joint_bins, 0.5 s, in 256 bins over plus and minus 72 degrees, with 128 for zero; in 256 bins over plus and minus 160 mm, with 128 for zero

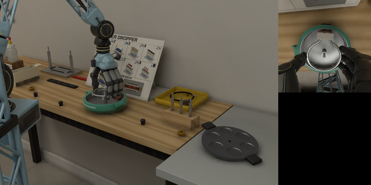R joints 7 24 -27 123 17 38 76, 504 -260 83, -3 2 -100, -53 -85 0, 107, tips 0 -68 177, 30 53 179, 0 62 178, -30 56 179. Torso joints 489. Camera -886 -757 636, 91 22 -36, 22 -97 -3

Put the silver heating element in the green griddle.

129 129 129 128 129 127 127 154 128 128 128 128 128 128 128 128 128 128 128 128 128
